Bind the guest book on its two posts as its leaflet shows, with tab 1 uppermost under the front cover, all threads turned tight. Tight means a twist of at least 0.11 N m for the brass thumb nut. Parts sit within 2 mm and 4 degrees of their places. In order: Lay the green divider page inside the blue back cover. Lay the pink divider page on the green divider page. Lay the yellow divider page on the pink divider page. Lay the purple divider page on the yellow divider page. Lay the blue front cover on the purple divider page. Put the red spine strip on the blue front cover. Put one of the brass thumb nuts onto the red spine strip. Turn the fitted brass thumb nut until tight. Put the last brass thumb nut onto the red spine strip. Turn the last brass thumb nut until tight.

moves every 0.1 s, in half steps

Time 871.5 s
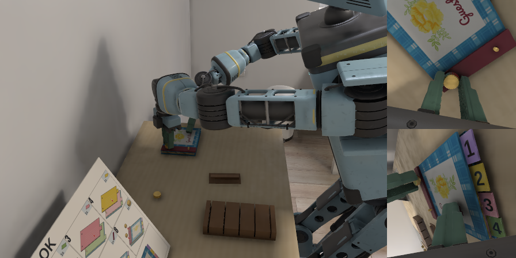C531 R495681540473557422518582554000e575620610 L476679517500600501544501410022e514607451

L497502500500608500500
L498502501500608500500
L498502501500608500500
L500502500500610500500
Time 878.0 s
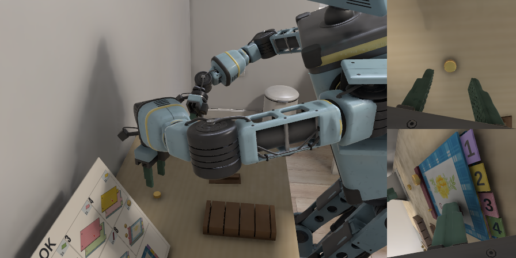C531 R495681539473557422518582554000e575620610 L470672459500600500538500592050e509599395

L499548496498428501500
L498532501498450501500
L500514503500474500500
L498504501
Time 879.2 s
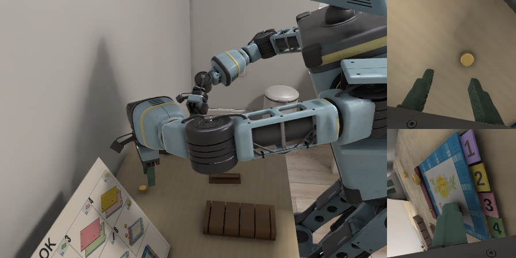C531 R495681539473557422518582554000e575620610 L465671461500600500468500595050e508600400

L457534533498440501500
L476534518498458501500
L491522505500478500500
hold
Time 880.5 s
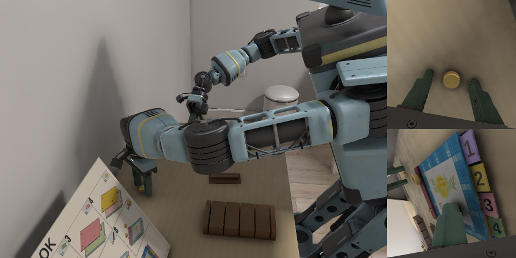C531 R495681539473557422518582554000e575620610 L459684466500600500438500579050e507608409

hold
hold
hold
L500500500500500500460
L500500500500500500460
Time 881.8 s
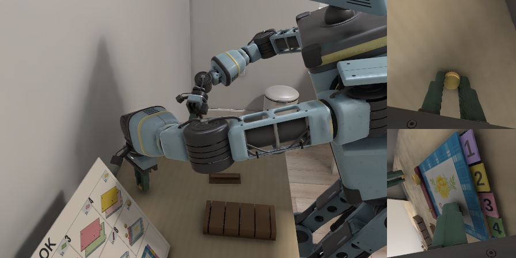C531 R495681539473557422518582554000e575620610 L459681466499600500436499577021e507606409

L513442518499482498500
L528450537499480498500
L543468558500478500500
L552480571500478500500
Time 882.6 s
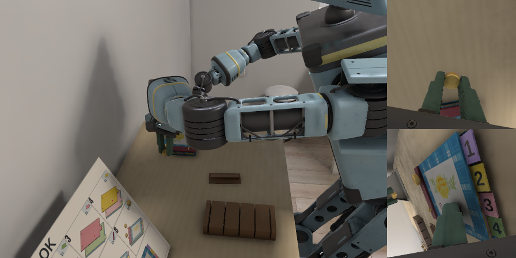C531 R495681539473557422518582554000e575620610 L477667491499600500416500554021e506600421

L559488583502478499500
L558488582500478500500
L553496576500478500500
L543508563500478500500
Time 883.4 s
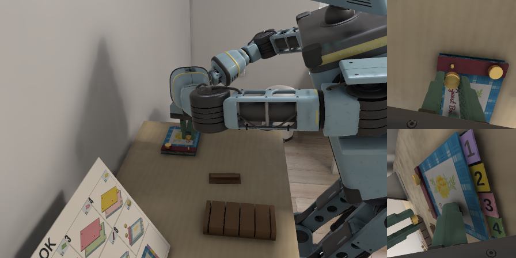C531 R495681539473557422518582554000e575620610 L494672515500600500403500523021e510604442

L498518501501492502500
L499508498500496500500
hold
hold
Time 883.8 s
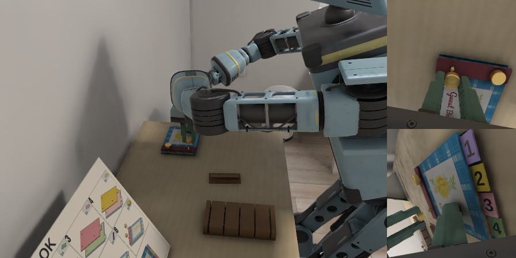C531 R495681539473557422518582554000e575620610 L494674515499600500402499519021e510605442

L497502497
L496506495
L498510494
L499512496
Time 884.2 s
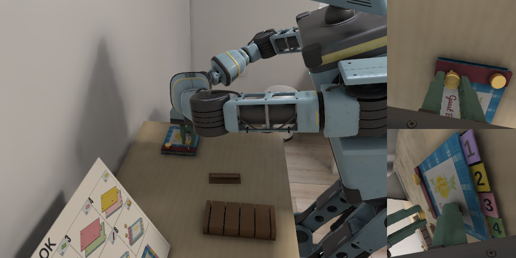C531 R495681539473557422518582554000e575620610 L493676514499600500402499519021e510606441

L499512498
L500512500
L500512500
L500510500
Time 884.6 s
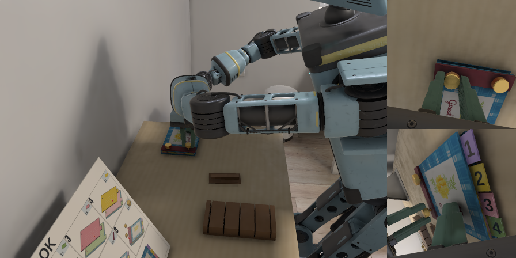C531 R495681539473557422518582554000e575620610 L493678514499600500402499519021e510607441

L500508500
hold
L498502501
hold
hold
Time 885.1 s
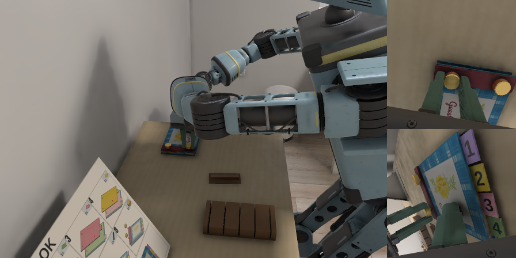C531 R495681539473557422518582554000e575620610 L493679514499600500402500519021e510608441

L498500501500544500500
L498500501500590500500
L498500501499608498500
L498502501499608498500
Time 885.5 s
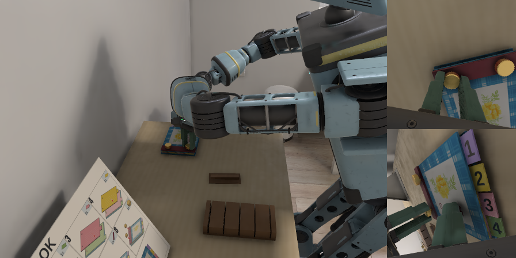C531 R495681540473557422518582554000e575620610 L494679514499600500419500558021e510607441

L498502501499608498500
L498500501499610498500
L497500503499610498500
L497502503499610498500
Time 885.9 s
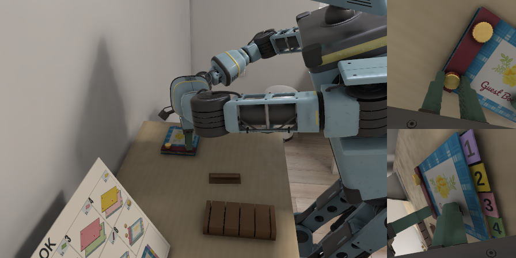C531 R495681540473557422518582554000e575620610 L494679514500600499496501600021e510606441

L497502503500608500500
L497502503500608500500
L497502503500610500500
L498502504499610498500
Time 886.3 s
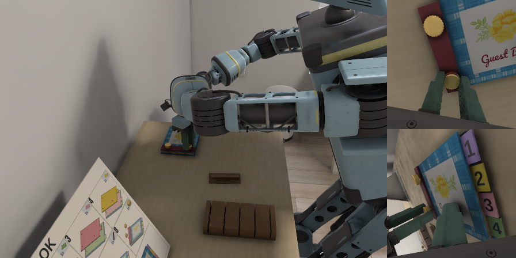C531 R495681540473557422518582554000e575620610 L493679514499600499569501572021e510606442

L498502504499610498500
L498502504500608500500
L498502504502608499500
L500502506500610497500
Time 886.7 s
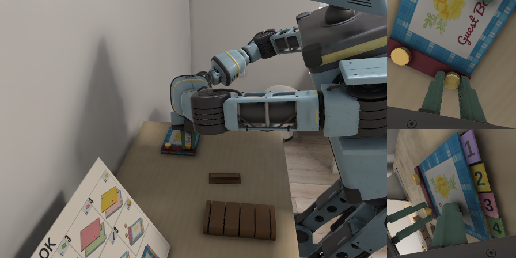C531 R495681540473557422518582554000e575620610 L493679514499600499599501510021e510605442

L500502506500610497500e498492504
L501502504500610497500
L501502504500610497500
L501502504499610498500
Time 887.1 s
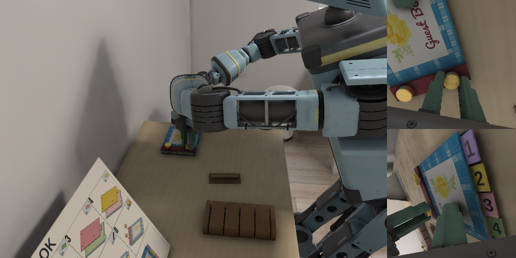C531 R495681540473557422518582554000e575620610 L493679514499600499569500427021e510604442

L501502504499610498500
L501502504500610497500
L503502503500608497500
L503502503499608498500
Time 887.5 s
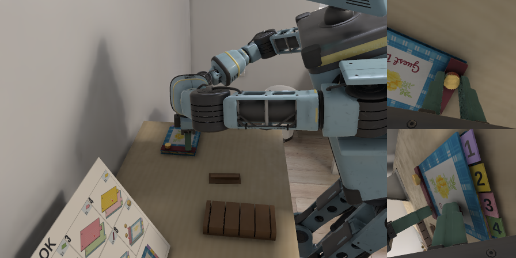C531 R495681540473557422518582554000e575620610 L493679514499600500495500400021e510604442

L503502503499610498500
L503502503499612498500
L501502502499610498500
L501502502499602498500
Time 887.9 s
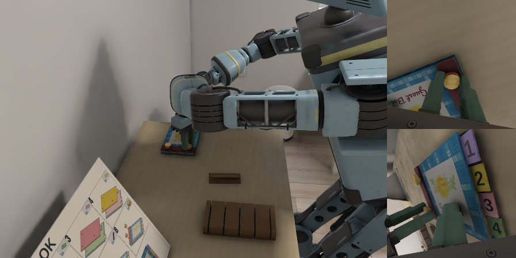C531 R495681540473557422518582554000e575620610 L493679514499600500424499435021e509604442

L501502502499564498500
L501502502499522498500
L501502502500504500500
hold
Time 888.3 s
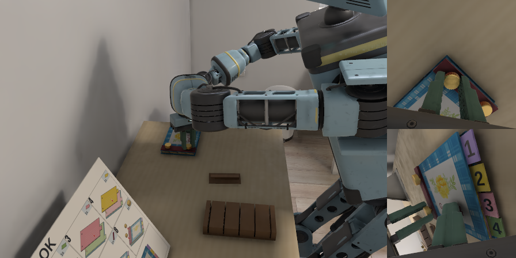C531 R495681540473557422518582554000e575620610 L493679514499600500409499459021e510604442

hold
L501502502500500500510
hold
hold
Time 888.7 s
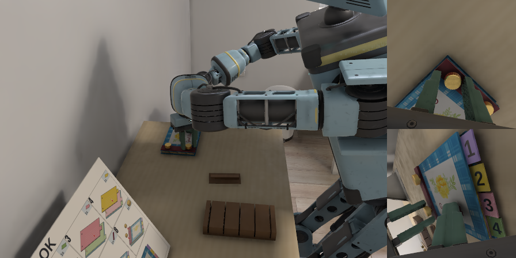C531 R495681540473557422518582554000e575620610 L494679515499600500409499460031e510604442

L499500498500498500500
L499500498500492500500
L497500500500454500500
L498500501500414500500
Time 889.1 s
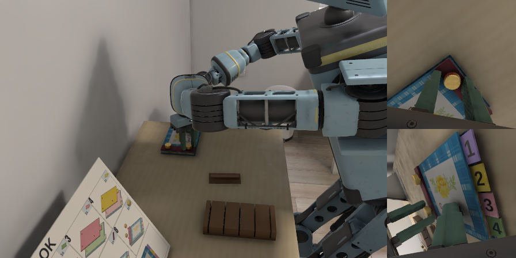C531 R495681540473557422518582554000e575620610 L493679514499600500420499439031e510604442

L500500500501396502500
L500500500501392502500e500494500
L499500498501390502500
L497500500501390502500
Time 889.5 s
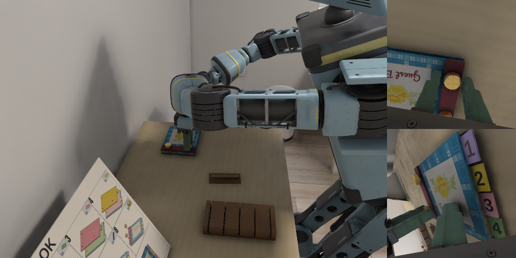C531 R495681540473557422518582554000e575620610 L493679514499600500489499401031e510603442

L500502500501392502500
L500502500501392502500
L500500500503392500500
L500500500502392499500
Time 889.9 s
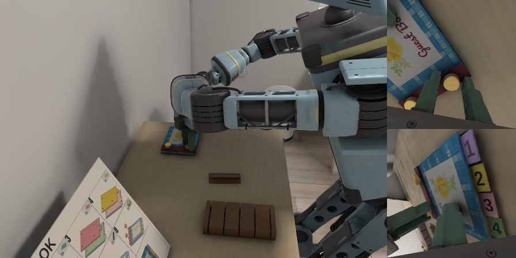C531 R495681540473557422518582554000e575620610 L493679514499600500564501423031e510604442

L498500501500390500500
L498500501501392502500
L500500500501392502500
L500500500501392502500
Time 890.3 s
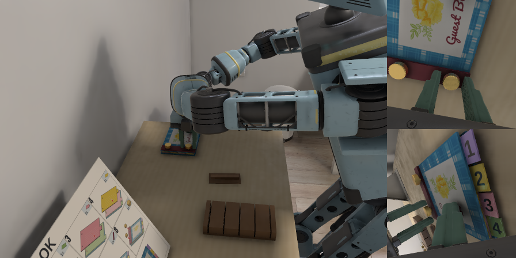C531 R495681540473557422518582554000e575620610 L493679514499600499600501494031e510605442

L500502500501392502500e500496503
L500502500500392500500
L498500501500392500500
L500500500501392502500
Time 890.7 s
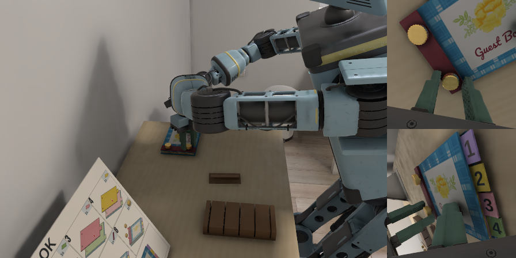C531 R495681540473557422518582554000e575620610 L493679514500600499573501568031e510605442

L500500500501392502500
L500500500501390502500
L498500501501392502500
L498500501500392500500
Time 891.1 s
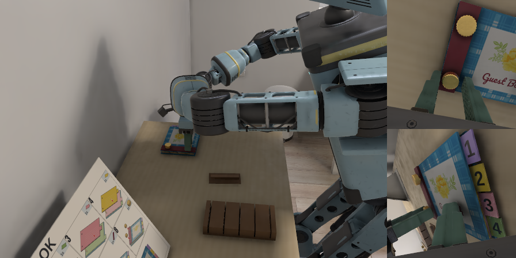C531 R495681540473557422518582554000e575620610 L493679514499600500501500600031e510606442

L500500500500392500500
L500500500501392502500
L499500498501392502500
L500500500500392500500
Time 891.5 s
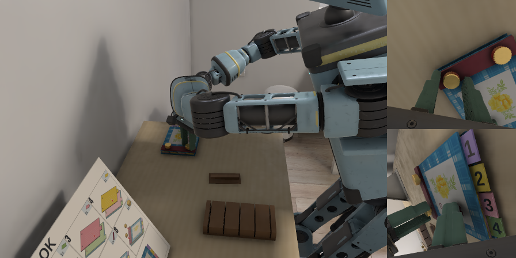C531 R495681540473557422518582554000e575620610 L493679514500600500429500570031e510607441

L498502501500392500500e501498502
L498502501501400502500
L498500501501436502500
hold
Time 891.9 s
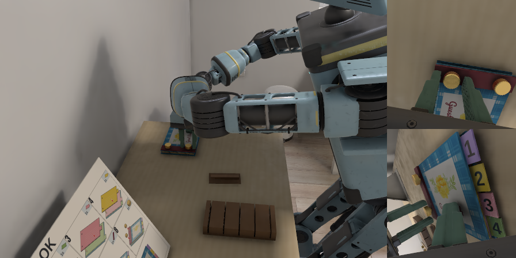C531 R495681540473557422518582554000e575620610 L493679514499600500402499518031e510607441

hold
L500500500500500500469
hold
hold
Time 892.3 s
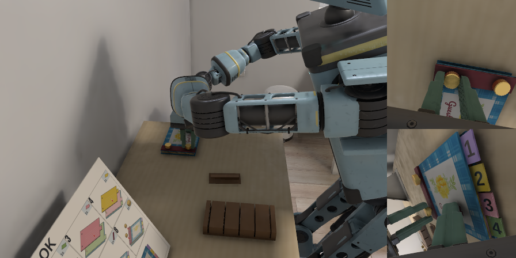C531 R495681540473557422518582554000e575620610 L493679514499600500402499518021e510607441

hold
L500500500500508500500
L500500500499546498500
L500500500499586498500
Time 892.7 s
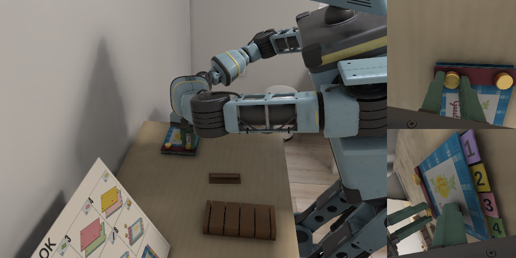C531 R495681540473557422518582554000e575620610 L493679514499600500408500540021e510607441

L500502500499604498500
L498502501499608498500
L498502501499608498500
L498502501499608498500
